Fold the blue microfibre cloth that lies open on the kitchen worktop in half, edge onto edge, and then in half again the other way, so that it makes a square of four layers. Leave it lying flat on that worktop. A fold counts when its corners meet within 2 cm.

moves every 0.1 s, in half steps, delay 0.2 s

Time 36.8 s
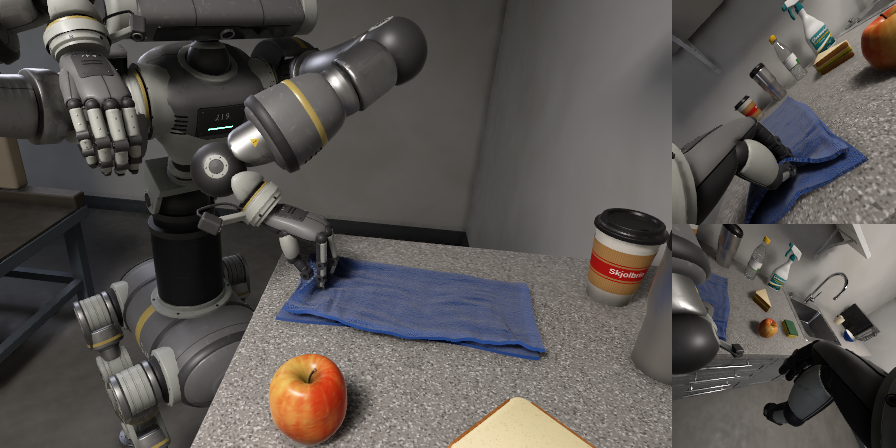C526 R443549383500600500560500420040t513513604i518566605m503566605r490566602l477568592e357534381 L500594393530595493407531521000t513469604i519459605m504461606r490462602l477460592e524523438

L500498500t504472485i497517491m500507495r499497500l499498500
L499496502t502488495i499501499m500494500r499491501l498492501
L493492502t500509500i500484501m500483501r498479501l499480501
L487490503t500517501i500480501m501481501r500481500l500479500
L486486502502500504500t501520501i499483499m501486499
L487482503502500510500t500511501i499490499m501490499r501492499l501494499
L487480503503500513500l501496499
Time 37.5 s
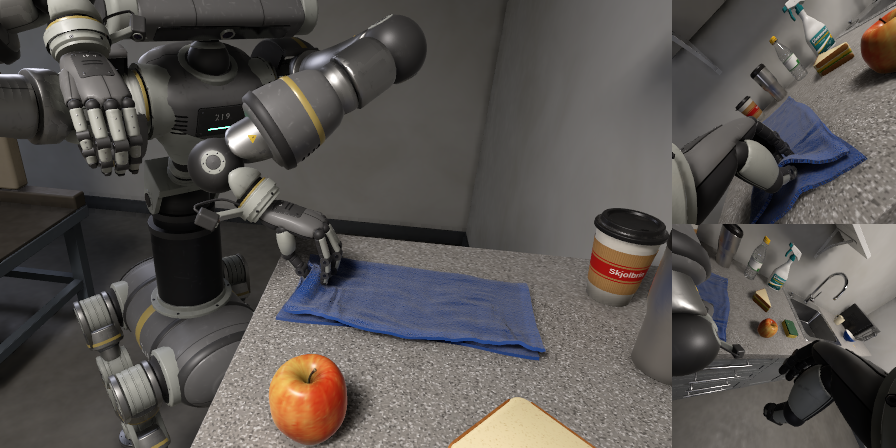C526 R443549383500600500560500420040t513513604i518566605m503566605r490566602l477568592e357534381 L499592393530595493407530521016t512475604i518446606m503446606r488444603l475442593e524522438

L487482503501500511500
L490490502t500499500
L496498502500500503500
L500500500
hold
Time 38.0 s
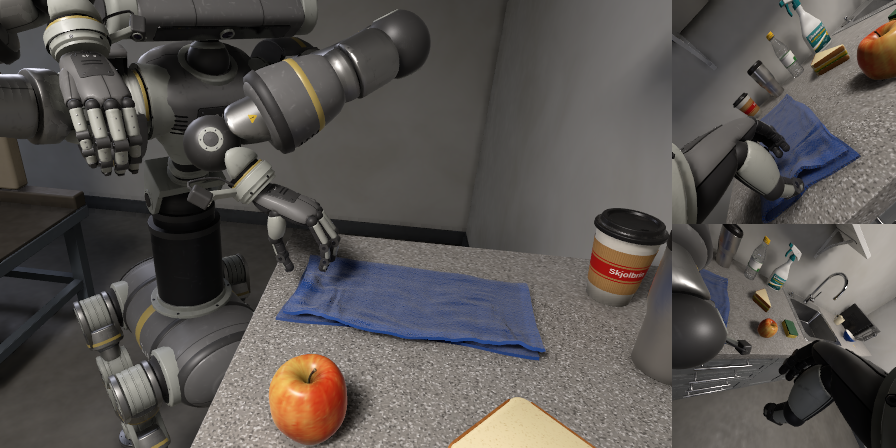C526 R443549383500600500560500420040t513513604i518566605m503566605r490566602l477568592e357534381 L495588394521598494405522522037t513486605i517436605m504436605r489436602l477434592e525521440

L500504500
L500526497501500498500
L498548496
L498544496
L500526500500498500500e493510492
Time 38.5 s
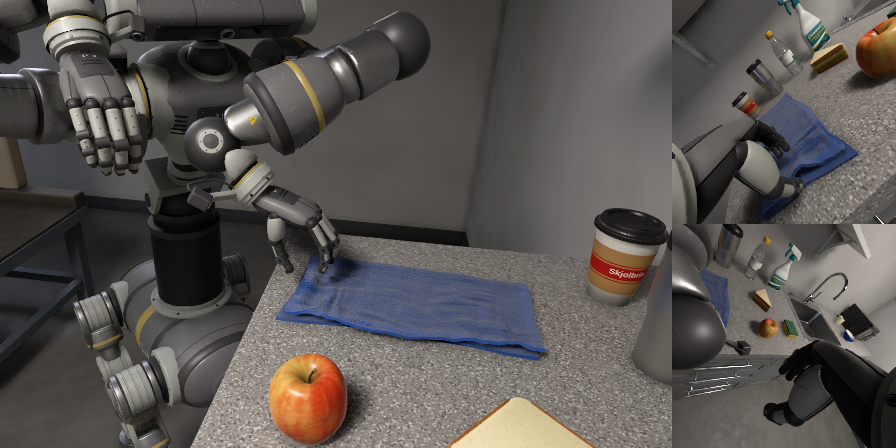C526 R443549383500600500560500420040t513513604i518566605m503566605r490566602l477568592e357534381 L495590394521598495405522522036t513485605i517436605m504436605r489436602l477434592e525522439

L499510502
L502510501
Lt500502500
Lt500503500
Lt500500501i500501500m500502500r500502500l500502500
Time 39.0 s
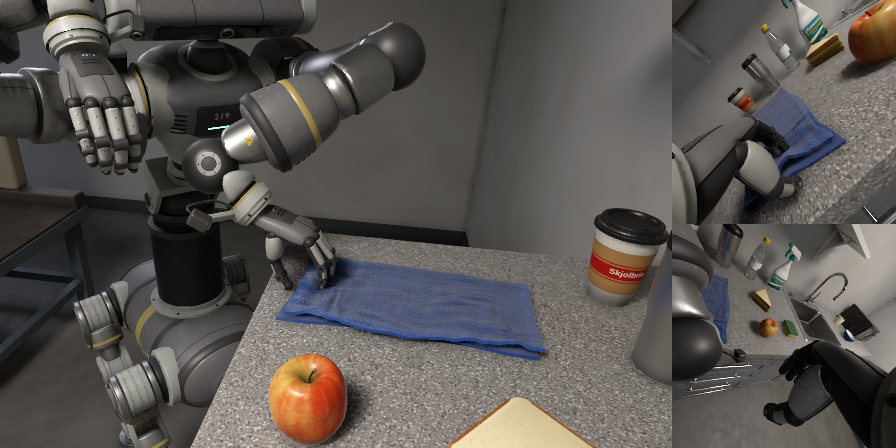C526 R442549384500600500560500420040t513513604i518566605m503566605r490566602l477568592e357534381 L495595393521598495405522521034t512483604i517436605m504436605r489436602l477434592e524525437

L506510499499500494500t500497501i500505500m500505500r500505500l500505500e498510496
L507510498500500490500l500505500e498516493
L508510499500500487500t500496500i500505500m500505500r500505500l500505500e498520490
L511512499499500489500t500495500i500505500m500505500r500505500l500505500e499520492
L511512499499500489500i500505500m500505500r500505500l500505500e498520493
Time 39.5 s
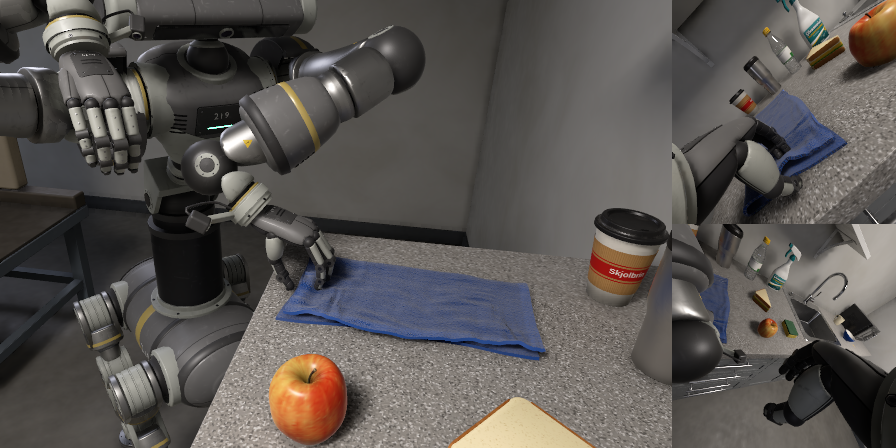C526 R442549384500600500560500420040t513513604i518566605m503566605r490566602l477568592e357534381 L495595393524597494405525521029t512482605i517441605m504441605r489441602l477439592e524526437

L510512500497500487500t501496500i500505500m500505500r500505500l500505500e496522492
L508510499498500486500t500497500i500505500m500505500r500505500l500505500e496522492
L510510498500500487500t500498500i500505500m500505500r500505500l500505500e496518492
L510508498499500489500t500499501i500505500m500505500r500505500l500505500e492508494
L508508499498500490500t500500501i500505500m500505500r500505500l500505500e489498494
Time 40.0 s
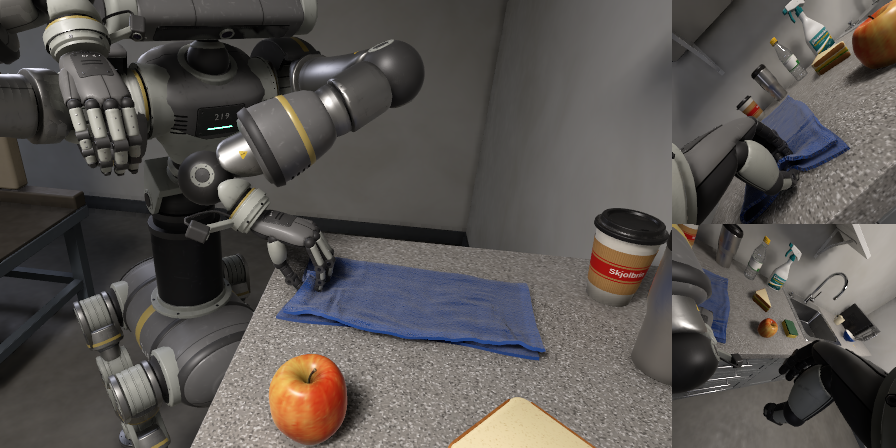C526 R442549383500600500560500420040t513513604i518566605m503566605r490566602l477568592e357534380 L497596393534594492408534521013t513474603i517448605m504449605r489449602l477447592e524531435

L508508499498500493500t500499501i500506500m500505500r500505500l500505500
L508508499t500498501i500506500m500505500r500505500l500505500
L508508499t500498501i500507499m500506500r500505500l500505500
Lt500501500i500508498m500507499r500506500l500505500
Lm500508499l500505500
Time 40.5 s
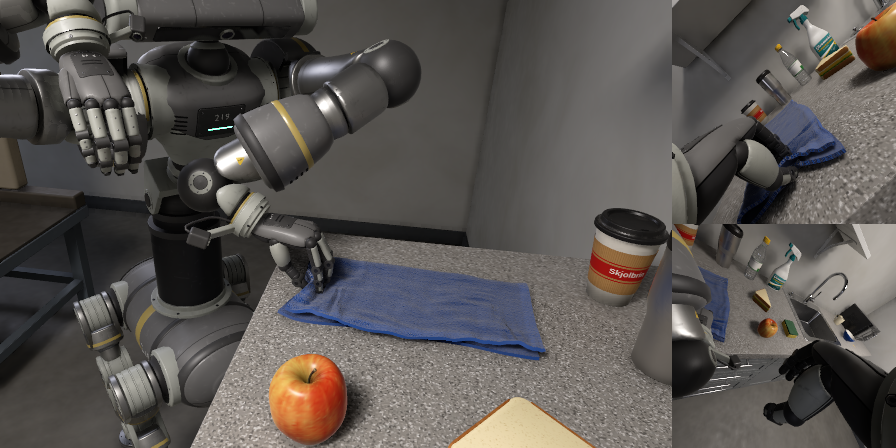C526 R442549383500600500560500420040t513513604i518566605m503566605r490566602l477568592e357534380 L498596393539592491411540520004t513471604i517454607m504454606r489457602l477455592e523531434

Lt501487496i499510497m500505497
Lt502474490i498515494m501508495
Lt504465483i498520490m501510493
hold
L501506498t504467482i496521489m500512493
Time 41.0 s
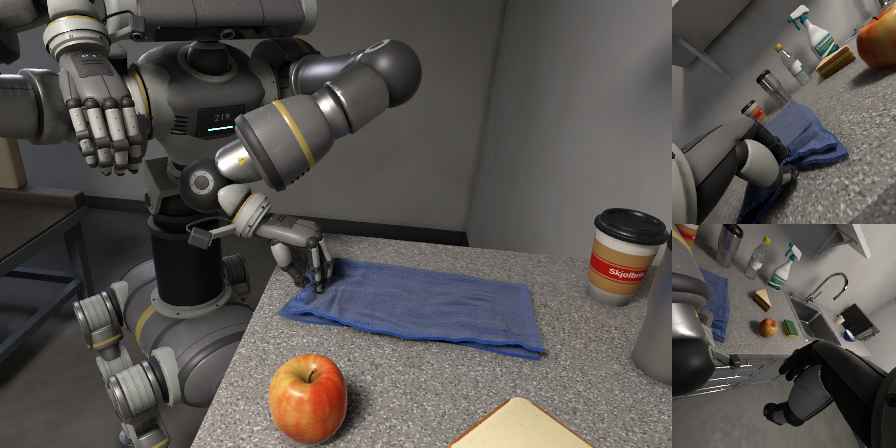C526 R442549383500600500560500420040t513513604i518566605m503566605r490566602l477568592e357534380 L499596393539592491411540520001t514470604i519457606m504457607r489461602l477460592e523531435

L506494499504500508500i497522489
L510480498505500517500e519472521
L515472497506500525500e526456531
L517472498507500529500e537466537
L522478498508500532500e549486542
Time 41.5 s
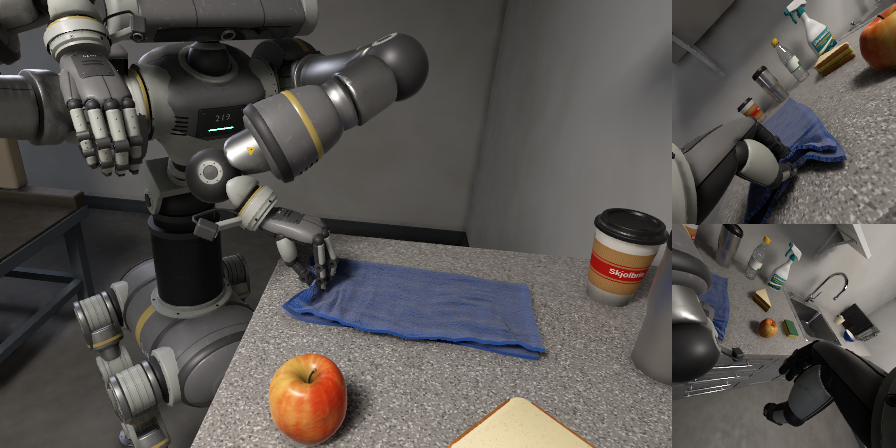C526 R443549383500600500560500420040t513513604i518566605m503566605r490566602l477568592e357534380 L500593392531595493408532521000t513469604i519456606m505456606r489461602l477460592e525528437

L528482494506500533500
L529484495506500533500
L532486495508500532500t504467482
L536488493509500533500
L539492493509500533500
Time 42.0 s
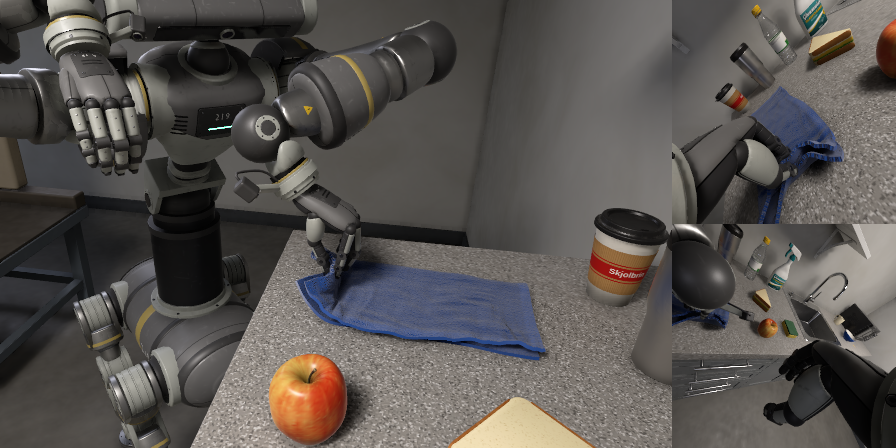C526 R443549383500600500560500420040t513513604i518566605m503566605r490566602l477568592e357534381 L506587391502600499402502522000t513469604i518456606m505457606r489462602l477460592e537524448

L539494493506500531500
L536494493504500527500
L522496498503500515500
L508500499
hold
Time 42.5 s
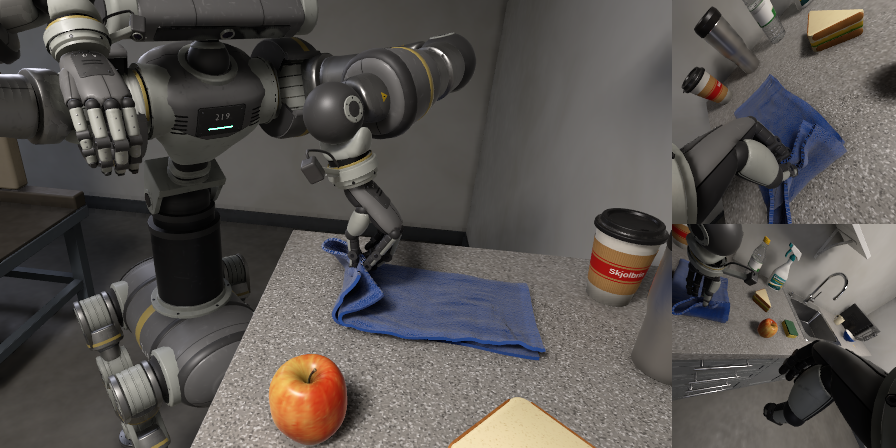C526 R443549383500600500560500420040t513513604i518566605m503566605r490566602l477568592e357534381 L515585390474596506406474521000t513469604i518457606m505457606r489462602l477460592e548529458

L500500500500500500500
L500500500
hold
hold
hold
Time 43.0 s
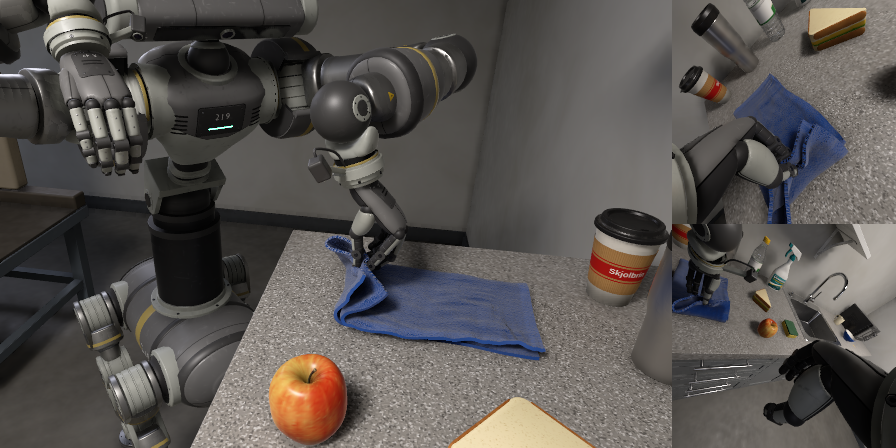C526 R443549383500600500560500420040t513513604i518566605m503566605r490566602l477568592e357534381 L515585390474596506406473521000t513469604i518457606m505457606r489462602l477460592e549529458

hold
L529498495502498501500
L562494490502496504500e514500521
L587494488e518504525
L599494485500496503500e518506525
L602500485500494503500e515510520
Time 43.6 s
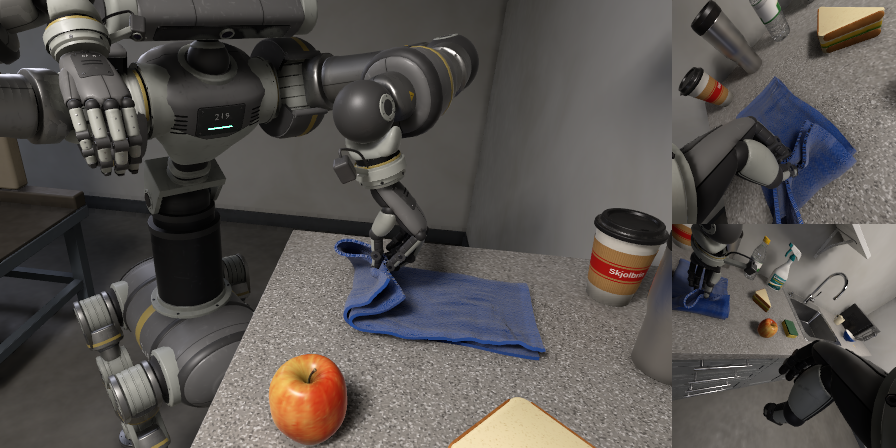C526 R443549383500600500560500420040t513513604i518566605m503566605r490566602l477568592e357534381 L524584388472596506406471519000t513469604i518457606m505457606r489462602l477460592e550529460

L602500485500494503500e512512514
L604504486500494503500e508514506
L601508483499494504500
L587510485499494504500
L567512490500496503500
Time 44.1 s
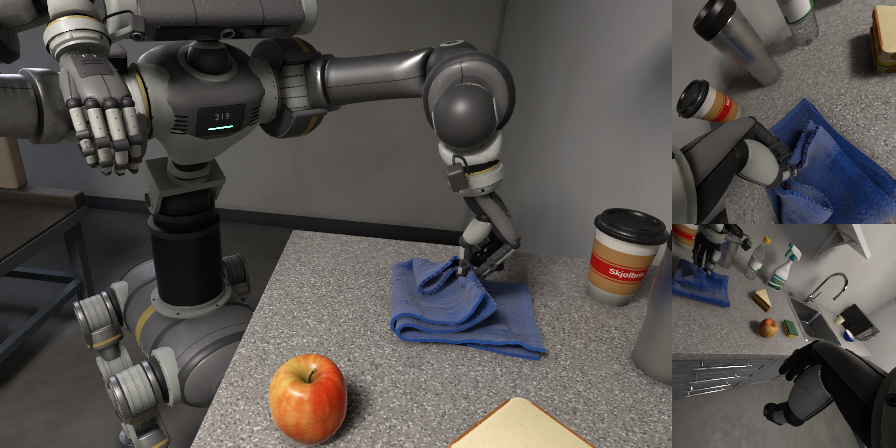C526 R443549383500600500560500420040t513513604i518566605m503566605r490566602l477568592e357534381 L552584384469595505406468514000t513469604i518457606m505457606r489462602l477460592e554532465

L546516494502498501500
L528518494500498500500
L513512497500498500500
hold
hold
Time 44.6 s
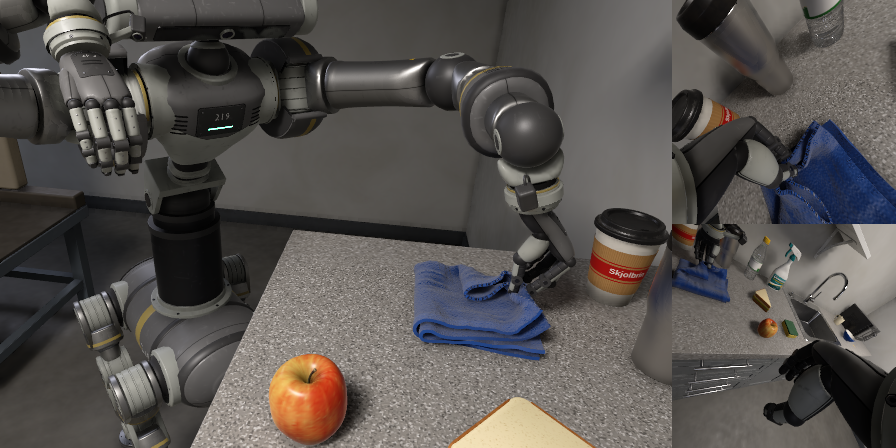C526 R443549383500600500560500420040t513513604i518566605m503566605r490566602l477568592e357534381 L566588382466594505407466511000t513469604i518457606m505457606r489462602l477460592e554537463

L500500500
hold
hold
L500502500
hold
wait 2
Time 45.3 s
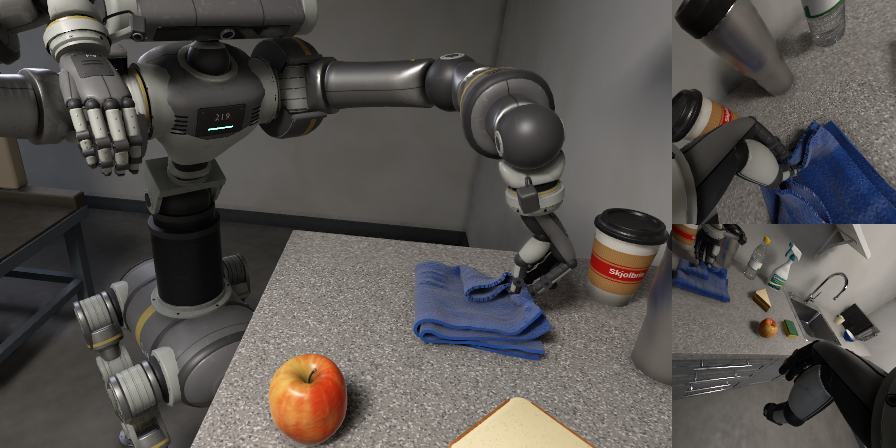C526 R443549383500600500560500420040t513513604i518566605m503566605r490566602l477568592e357534381 L566588382466594504407466511000t513469604i518457606m505457606r489462602l477460592e554537463

hold
L503500500502512507500
L504500498503524513500
L504502498506528515500
L504502498506530515500
L504500498505530517500
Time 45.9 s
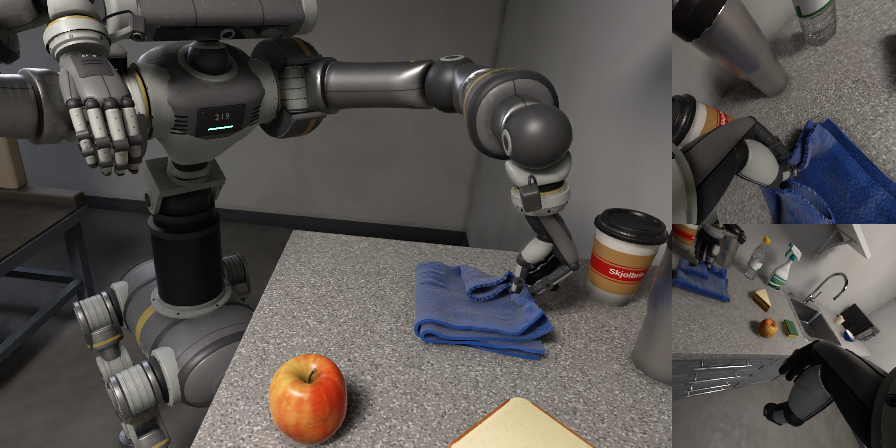C526 R443549383500600500560500420040t513513604i518566605m503566605r490566602l477568592e357534381 L567588382463592509410462519000t513469604i518457606m505458606r489462602l477460592e554538462

L504500498505530517500
L504502498504526514500
L503502500504522511500
hold
L502500501502504501500
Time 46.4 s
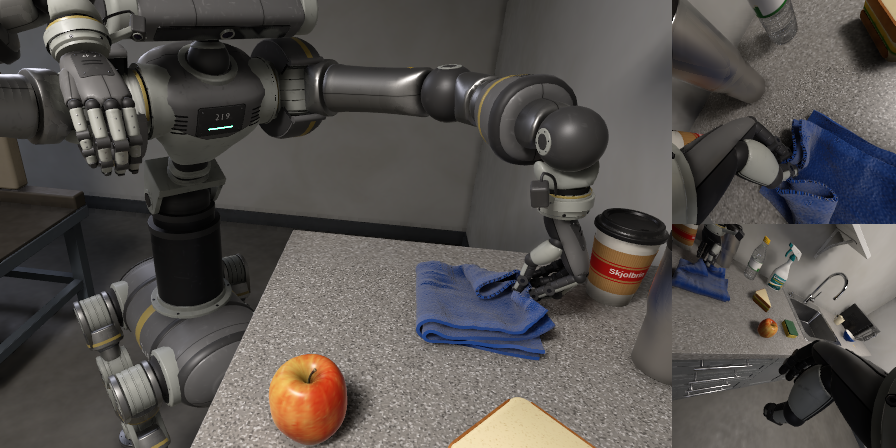C526 R443549383500600500560500420040t513513604i518566605m503566605r490566602l477568592e357534381 L568588382454586524424448539000t514470605i518457606m505458606r489462602l477460592e551541458

L500500500
hold
hold
hold
hold
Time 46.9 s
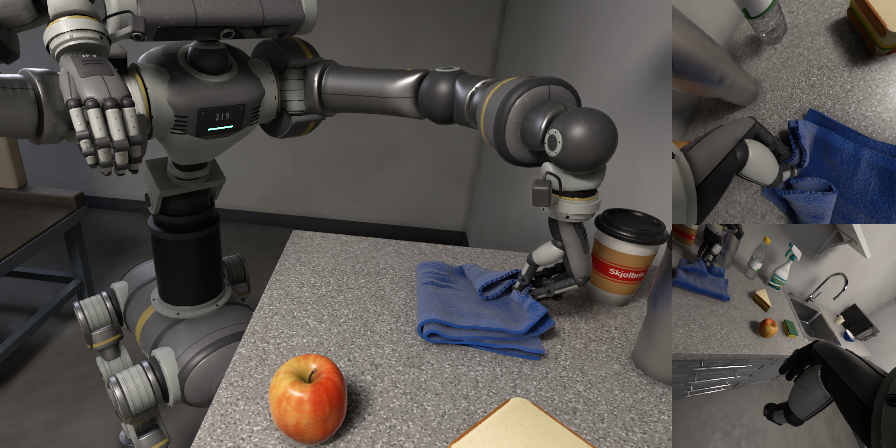C526 R443549383500600500560500420040t513513604i518566605m503566605r490566602l477568592e357534381 L568588382454584528428446543000t514470605i518457606m505458606r489462602l477460592e550542457

L504498498498500499500
L508498496498500496500t502474487i498515493m499506496r500496500l499497500
L511494496495500491500t500491496i499501498m498496498r499489501l499489501e504488508
L511492496491500485500t499505499i500489500m499487500r500485500l500485500e509484518
L510484498488502480500t499508500i500490499m499487500r501490500l500488500
L507476498484504475500t500510501i500489499m500490500r501493499l501494499
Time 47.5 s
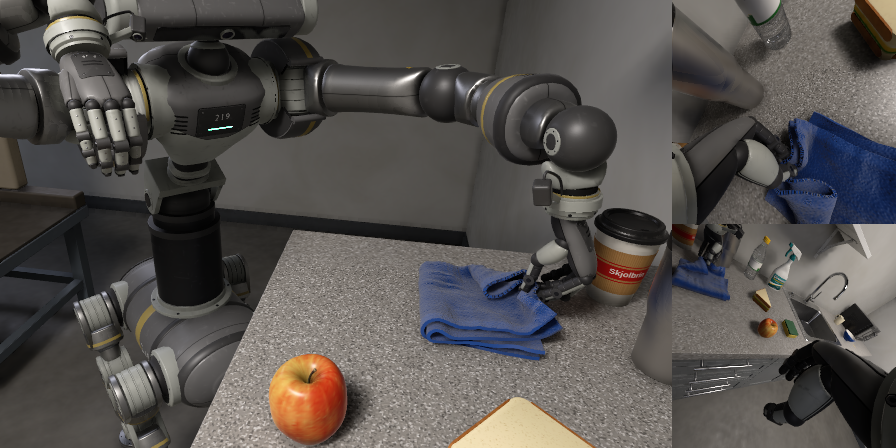C526 R443549383500600500560500420040t513513604i518566605m503566605r490566602l477568592e357534380 L570588381458587526425451545002t513469604i518454606m504455605r489455603l476453593e551541457

L504464498481506472500t500505501i500495500m500497500r500496500l501496500
L500452500480508471500i500499500r500497500
L495446503480510471500l500498500
L488446506482510475500t500499500i500501500
L491466505490506487500e505476522
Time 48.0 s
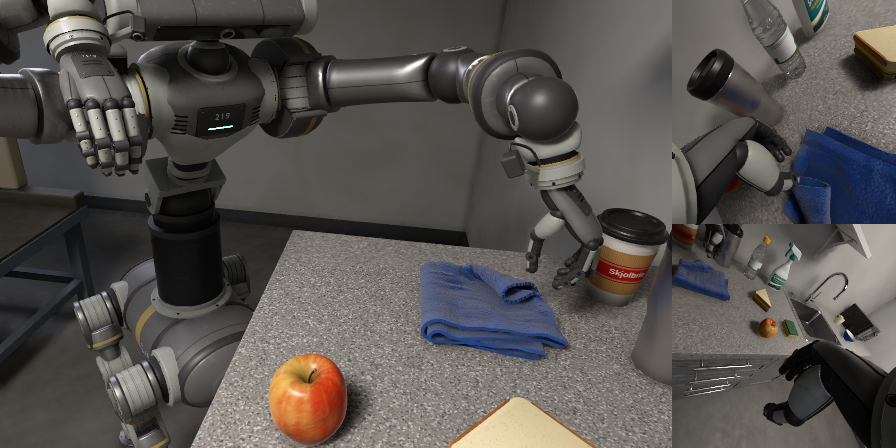C526 R443549383500600500560500420040t513513604i518566605m503566605r490566602l477568592e357534381 L571579380483598512419479555021t513478605i518444605m503444605r489444602l477443592e555535467

hold
L500500500500500500500
hold
hold
hold
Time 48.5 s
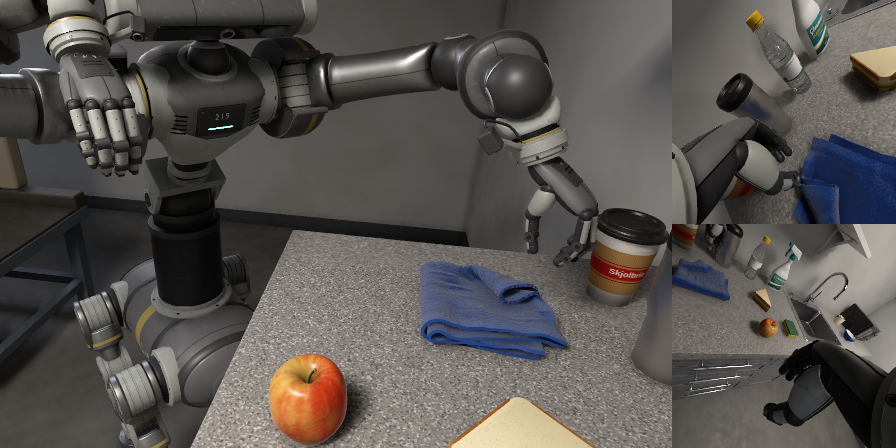C526 R443549383500600500560500420040t513513604i518566605m503566605r490566602l477568592e357534381 L570573381492599506420490559020t513477604i518444605m503444605r489444602l477442592e557530472

hold
L486504499500490500500
L469506501501480498500
L458508502501472498500
L455512502500466500500
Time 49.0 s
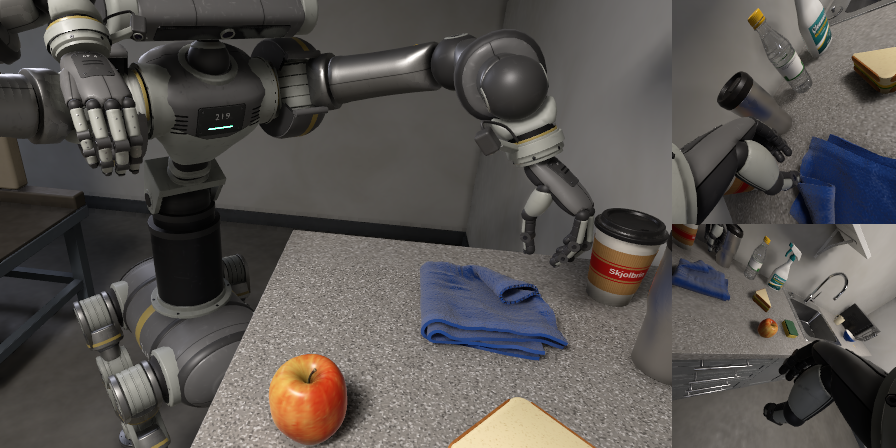C526 R443549383500600500560500420040t513513604i518566605m503566605r490566602l477568592e357534381 L568573381491599506417490554020t513477604i518444605m503444605r489444602l477442592e557530472

L456516503500464500500
L462520503500464500500
L468522502500464500500
L473524501500464500500e484500472
L478526502500464500500e484502472
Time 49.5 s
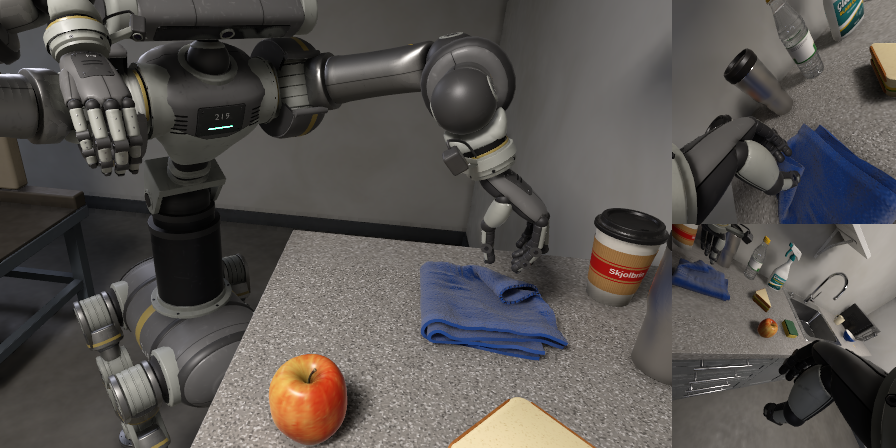C526 R443549383500600500560500420040t513513604i518566605m503566605r490566602l477568592e357534381 L557577382491600503404490525020t513477604i518444605m503444605r489444602l477442592e554529466

L483526502500464500500e486508473
L487528503502464501500e486514473
L490532502500466500500e488516477
L496534502500476500500
L500534503500490500500
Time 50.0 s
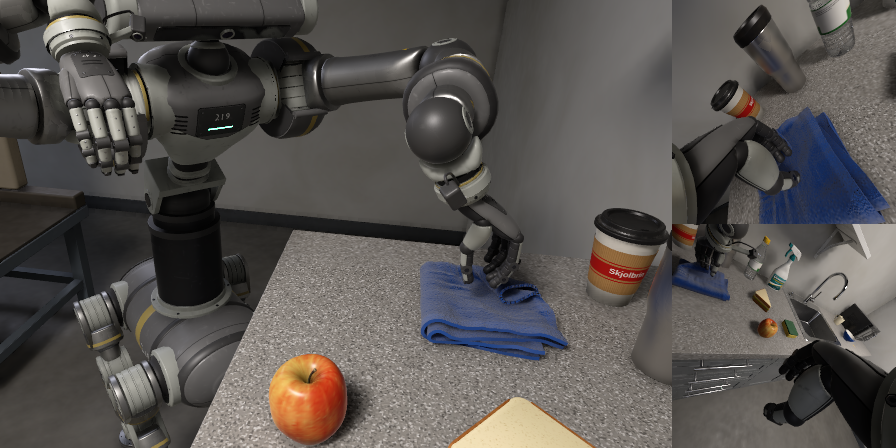C526 R443549383500600500560500420040t513513604i518566605m503566605r490566602l477568592e357534381 L552584382490599500401490491020t513477604i518444605m503444605r489444602l477442592e550531459

L508522506
L516506513501500496500
L517496517501496493500
L519492518502492491500
L524488522502490491500
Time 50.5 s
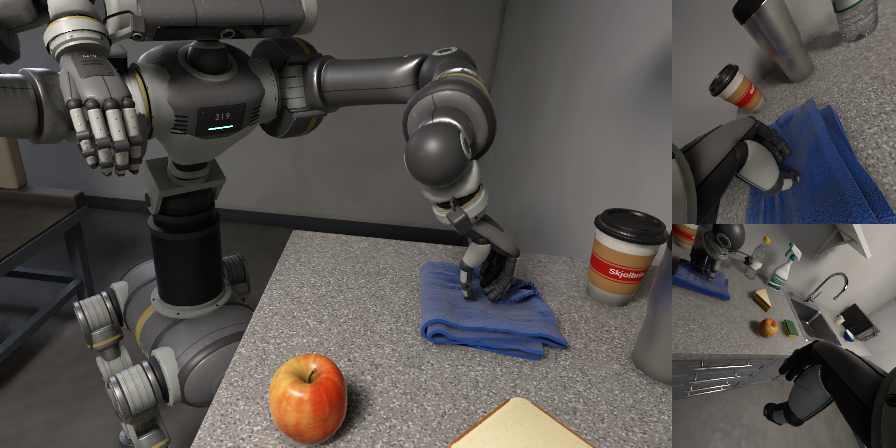C526 R443549383500600500560500420040t513513604i518566605m503566605r490566602l477568592e357534381 L554590384492600499402492483020t513477604i518444605m503444605r489444602l477442592e550534458

L524484524502492491500
L522478523501496493500
L522472520501500496500e508478519
L523464516501508498500
L520456511500516500500
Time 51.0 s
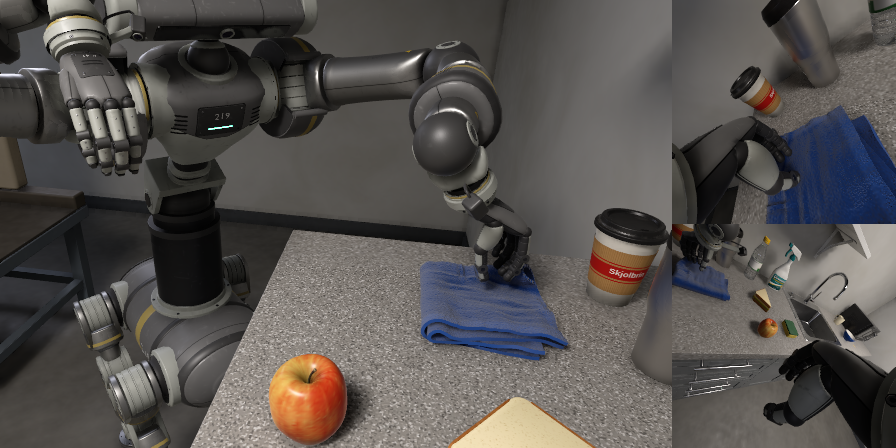C526 R443549383500600500560500420040t513513604i518566605m503566605r490566602l477568592e357534381 L560586390500600500403500477020t513477604i518444605m503444605r489444602l477442592e552532462

L517450501500522503500
L512450492501526506500
L508468491501518506500
hold
hold
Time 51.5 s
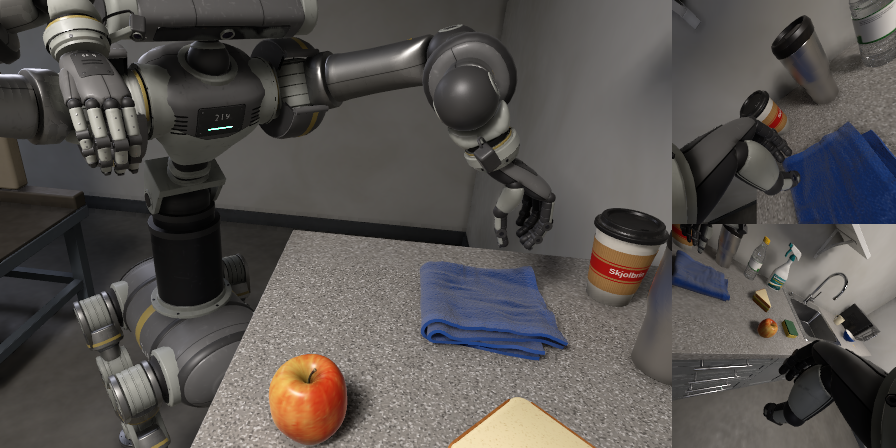C526 R443549383500600500560500420040t513513604i518566605m503566605r490566602l477568592e357534380 L564573391497600500400497494020t513477604i518444605m503444605r489444602l477442592e554526468

hold
hold
R500500500
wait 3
L510500488499504507500t500504500i500496500m500497500r500496500l500496500
L521502474500510513500m500496500
L530510463501514518500
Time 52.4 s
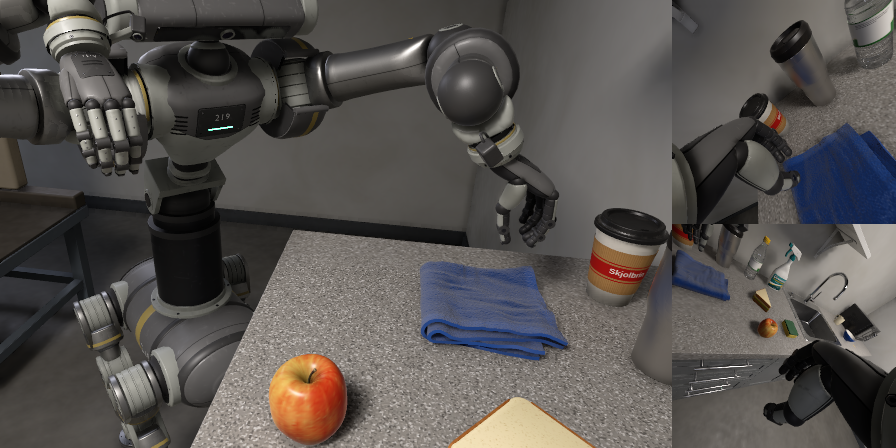C526 R443549383500600500560500420040t513513604i518566605m503566605r490566602l477568592e357534380 L565573391497600501400497495020t513477604i518444605m503444605r489444602l477442592e554526469

L534518458501514524500
L531526461500516526500e488524470
L524534470500516526500e489526473
L518536481500514523500e492528478
L513536487501512518500
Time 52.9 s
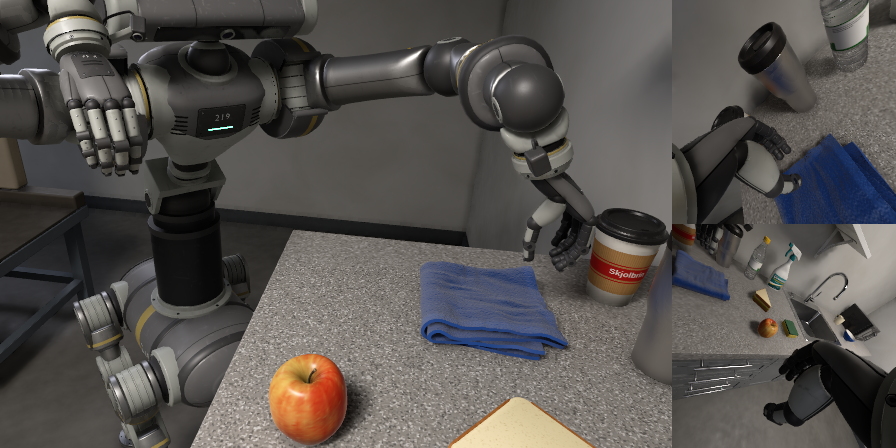C526 R443549383500600500560500420040t513513604i518566605m503566605r490566602l477568592e357534380 L572577381478598503403478507028t513481604i518441605m503440605r489440602l477438592e552531462

L506534492501508511500
L503526497
L500514500499500502500
L500504500
hold
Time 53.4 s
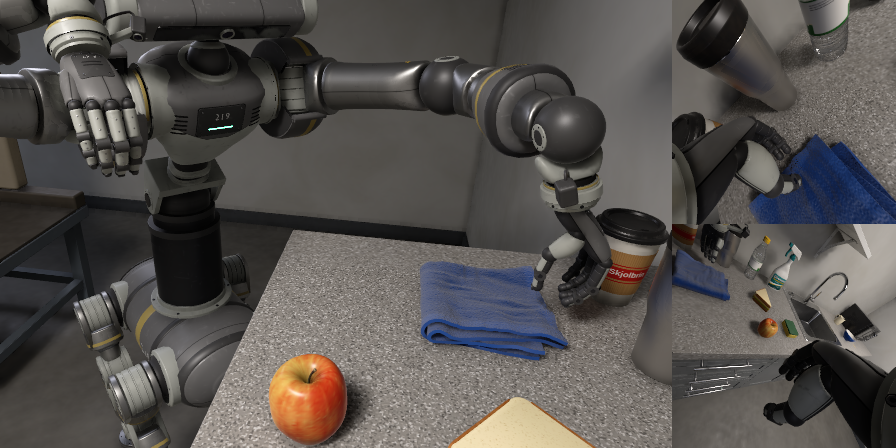C526 R443549383500600500560500420040t513513604i518566605m503566605r490566602l477568592e357534381 L574585378465593506408464516028t513481604i518440605m503440605r489440602l477438592e550538458

hold
L503514500t500502500i500499500m500499500r500498500l500499500
L504526498t500503500i500497500m500497500r500497500l500497500
L501532498t500503500
L498530499
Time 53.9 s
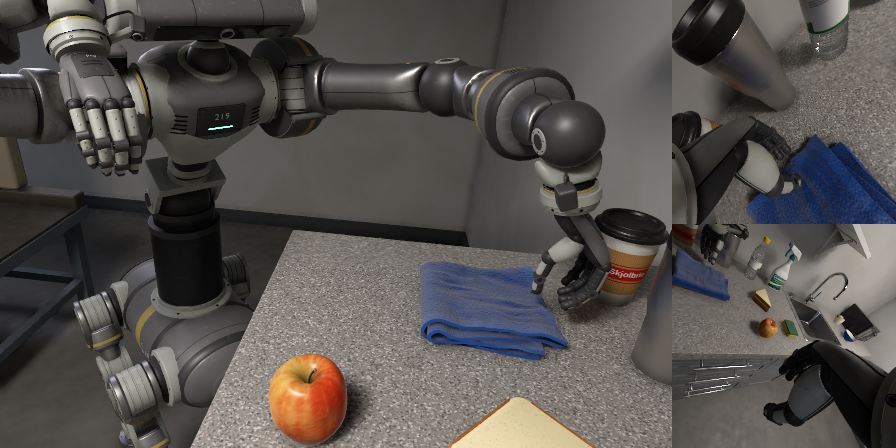C526 R443549383500600500560500420040t513513604i518566605m503566605r490566602l477568592e357534381 L574587378464593505408464516028t512481604i518440605m503440605r489440602l477438592e550539458

L497524500
L499516502
L500508500
hold
L500500500
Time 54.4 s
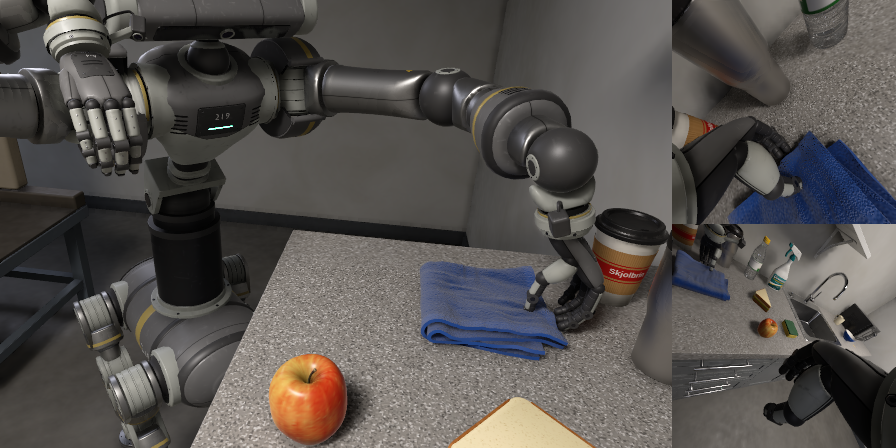C526 R443549383500600500560500420040t513513604i518566605m503566605r490566602l477568592e357534381 L574594378464593505408464516034t512484604i518438605m503437605r489437602l477436592e551542458

hold
Lt500497500i500501500m500502500r500502500l500501500
Lt500494500i500505500m500505500r500505500l500504500
L497502500r500505500
Lt500495500i500505500m500505500r500505500l500504500
L497500500t500496500i500505500m500505500r500505500l500505500
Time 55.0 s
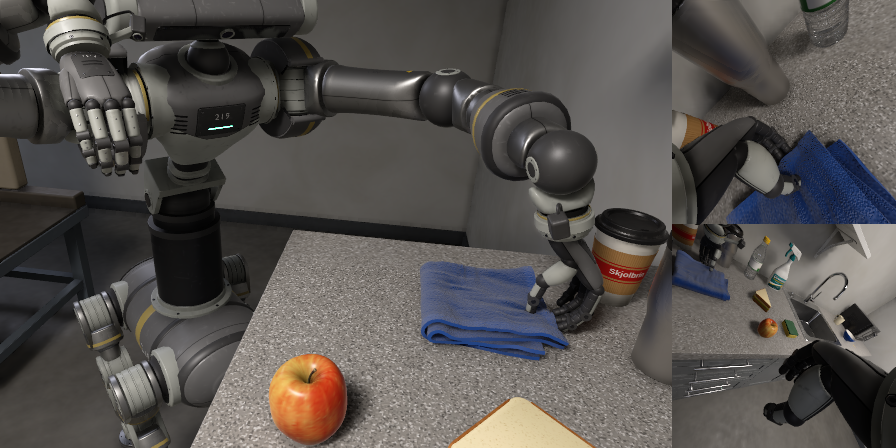C526 R443549383500600500560500420040t513513604i518566605m503566605r490566602l477568592e357534381 L574594378464593505408464516027t512480605i518440605m503440605r489441602l477438592e551543458

Lt500496500i500505500m500505500r500505500l500505500
L500498500t500495500i500505500m500505500r500506500l500505500
L499498502t500495500i500505500m500505500r500506500l500505500
L497496500t500495500i500505500m500505500r500506500l500505500
Lt500494500i500505500m500505500r500506500l500505500
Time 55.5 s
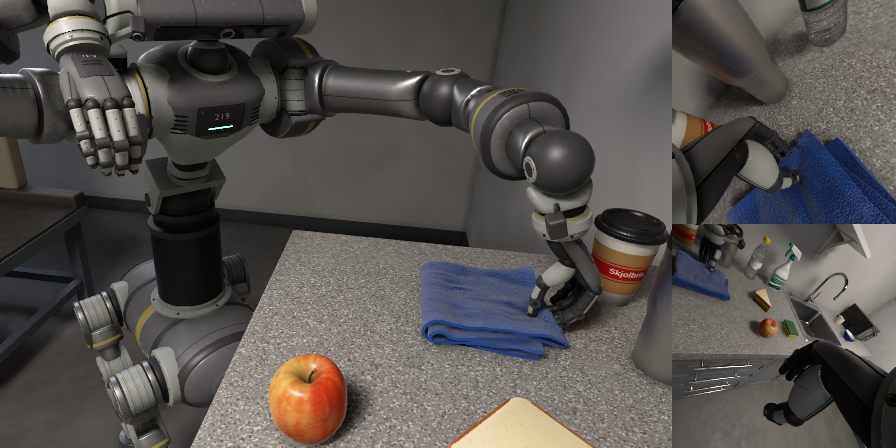C526 R443549383500600500560500420040t513513604i518566605m503566605r490566602l477568592e357534381 L573594378464593505408464516014t513475605i518448605m503448605r489449602l477445592e551543458

L497498500t500494500i500506500m500505500r500506500l500505500
L497498500t500493500i500506500m500506500r500506500l500505500
Lt500492499i500507499m500507499r500506500l500505500
Lt499491499i500508498m500508499r500505499l500506500
Lt500494499i500504499m500504499l500506500
